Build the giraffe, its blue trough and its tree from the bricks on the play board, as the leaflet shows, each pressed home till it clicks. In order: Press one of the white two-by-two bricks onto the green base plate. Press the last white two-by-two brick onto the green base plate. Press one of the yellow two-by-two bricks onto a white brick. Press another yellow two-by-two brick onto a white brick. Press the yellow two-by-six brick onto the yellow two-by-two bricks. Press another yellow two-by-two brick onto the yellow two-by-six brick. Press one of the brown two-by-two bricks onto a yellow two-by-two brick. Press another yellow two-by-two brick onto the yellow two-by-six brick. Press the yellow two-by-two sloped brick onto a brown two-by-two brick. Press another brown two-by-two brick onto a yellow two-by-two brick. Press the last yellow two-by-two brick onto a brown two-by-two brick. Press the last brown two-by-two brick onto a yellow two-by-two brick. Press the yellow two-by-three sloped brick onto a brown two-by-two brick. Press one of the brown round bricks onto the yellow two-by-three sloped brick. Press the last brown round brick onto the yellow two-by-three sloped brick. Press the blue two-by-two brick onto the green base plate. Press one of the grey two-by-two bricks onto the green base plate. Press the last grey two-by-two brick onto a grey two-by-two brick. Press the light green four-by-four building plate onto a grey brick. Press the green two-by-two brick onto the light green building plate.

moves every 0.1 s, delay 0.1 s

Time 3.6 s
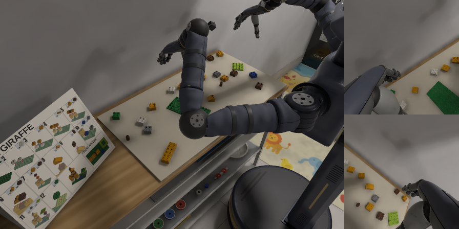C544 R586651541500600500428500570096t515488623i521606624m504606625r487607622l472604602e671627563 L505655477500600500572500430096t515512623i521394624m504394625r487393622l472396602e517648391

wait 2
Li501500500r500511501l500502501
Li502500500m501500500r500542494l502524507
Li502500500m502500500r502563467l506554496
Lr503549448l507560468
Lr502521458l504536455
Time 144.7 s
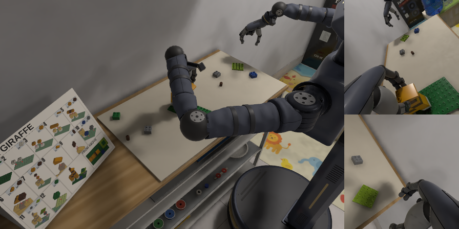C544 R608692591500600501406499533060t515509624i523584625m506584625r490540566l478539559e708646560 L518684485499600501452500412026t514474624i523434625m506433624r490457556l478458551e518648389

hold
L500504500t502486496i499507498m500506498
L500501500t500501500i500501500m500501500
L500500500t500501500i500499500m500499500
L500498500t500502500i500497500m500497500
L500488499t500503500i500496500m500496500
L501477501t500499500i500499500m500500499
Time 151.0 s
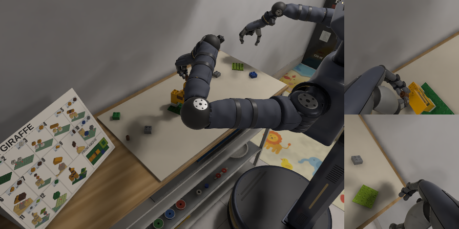C544 R608692591500600500406500533060t515509624i523584625m506584625r490540566l478539559e708646560 L516674485500600501577500436007t515465624i523444626m506442625r490457556l478458551e518637390

hold
hold
L500503501
L499505501
L500505500
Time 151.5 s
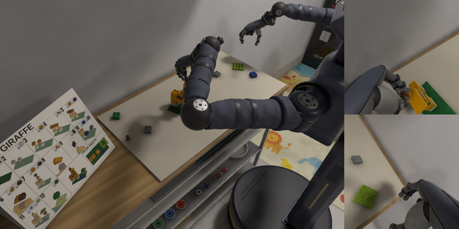C544 R608692591500600501406500533060t515509624i523584625m506584625r490540566l478539559e708646560 L516676484500600500577500437007t515465624i523444626m506442625r490457556l478458551e518638390

L501504499
L501503500
L500502502
L498502501
L498503500500500499500
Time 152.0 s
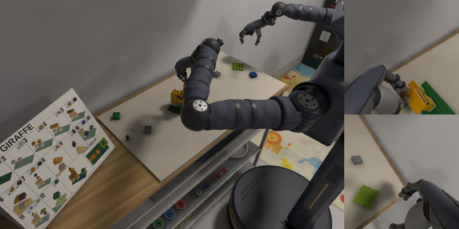C544 R608692591500600501406500533060t515509624i523584625m506584625r490540566l478539559e708646560 L516677485499600500577500437007t515465624i523444626m506442625r490457556l478458551e518638390

L499505499
L500506499
L501507499
L500507499
L500508499
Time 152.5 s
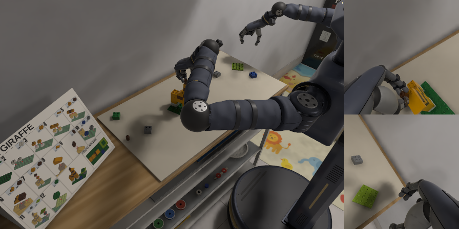C544 R608692591500600501406500533060t515509624i523584625m506584625r490540566l478539559e708646560 L515678485500600501578500437007t515465624i523444626m506442625r490457556l478458551e518639389

hold
hold
L500504499t500492498i499504499m500503499
L500501499t500501500i500501500m500501500
L500500500t500502500i500499500m500499500
L500498500t500503500i500498500m500497500
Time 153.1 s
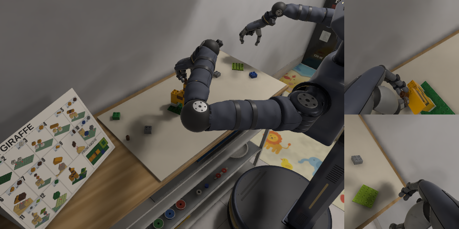C544 R608692591500600500406500533060t515509624i523584625m506584625r490540566l478539559e708646560 L515678485500600500578500437009t515467624i524444626m506442625r490457556l478458551e518639390

L500489499t500503500i500496500m500496500e501492499
L497481497t500507500i501488500m500492500r500501502l500501501
L483484487500502500500i500488499m500492500r500504503l501502505
L468495476500504500500i500492499r500501505l500501503
L455509466500505500500r500501504l501501505
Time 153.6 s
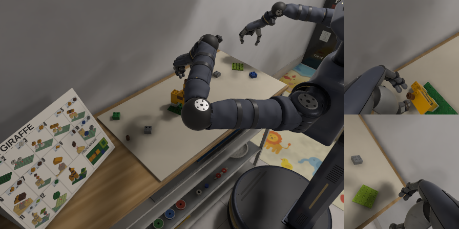C544 R608692591500600500406500533060t515509624i523584625m506584625r490540566l478539559e708647560 L511672481500600500576500435027t515474624i524431625m506433625r490460558l478460554e519638383

L448518461500506500500t500501500r500499505l501501504
L447524460501506500500i500501500
L448526461501506500500r500500502l500500502e513508469
L449528462500506501500r500500502l500500501
L449530462500506501500
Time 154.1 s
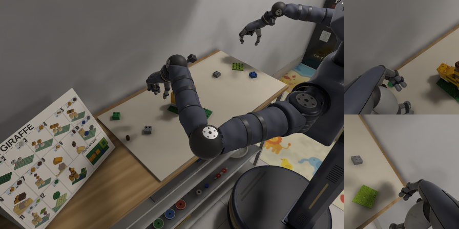C544 R608692591500600500406500533060t515509624i523584625m506584625r490540566l478539559e708646560 L483683460501600500569500427029t515475624i524431625m506431625r490459564l479460559e525644365

L450534462500506500500r500500502
L451535464500505500500r500501501
L458535469500505501500
L466533475500504501500
L478528484500503501500
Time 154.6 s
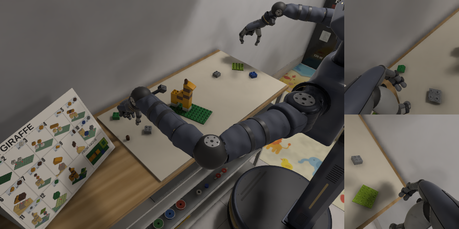C544 R608692591500600501406500533060t515509624i523584625m506584625r490540566l478539559e708646560 L460700443501600500562500421029t515475624i524431625m506431625r490460566l479461559e526648364

L489521492
L497511497
L500504499
hold
hold
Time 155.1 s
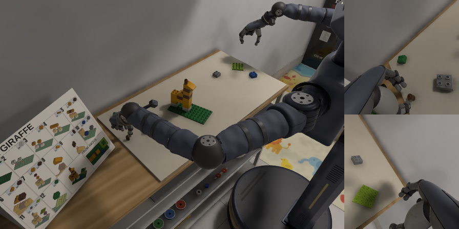C544 R608692591500600501406500533060t515509624i523584625m506584625r490540566l478539559e708646560 L454709438500600500560500420029t515475624i524431625m506431625r490460566l479461559e525651366

L500508501
L500516501
L500519501
L500516500t500499500i500502500m500501500
L500510500t501496500i500501500
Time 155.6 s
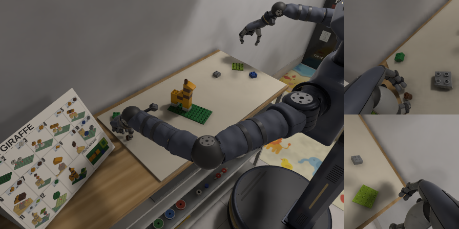C544 R608692591500600501406500533060t515509624i523584625m506584625r490540566l478539559e708646560 L453715438500600500560500420029t515475624i524431625m506431625r490460566l479461559e525652367

L500505500t500498500i500502500m500502500
Lt500496500i500504500m500504500
hold
Lt500497500i500504500m500504500
Lt500497500i500504500m500504500
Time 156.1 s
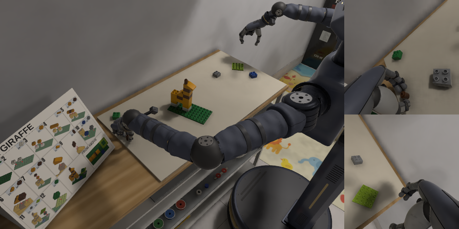C544 R608692591500600501406500533060t515509624i523584625m506584625r490540566l478539559e708646560 L453718439500600500560500420020t515470624i524436625m506436625r490460566l479461559e525653367

Lt500497500i500504500m500504500
Lt500497500i500504500m500504500
Lt500497500i500504500m500504500
Lt500497500i500504500m500504500
Lt500501500i500504500m500499500
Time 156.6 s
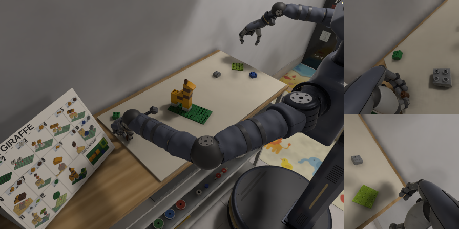C544 R608692591500600501406500533060t515509624i523584625m506584625r490540566l478539559e708646560 L453718439500600500560500420011t515467624i524442625m506441625r490460566l479461559e525653367

Lt500497499i499501499m500501499
Lt501489497i499503498m500504498r500499498l500500499
Lt501487496i499504498m500506498r500500497l501500497
Lr500500497
L501498500i499505499r500500497l501500498
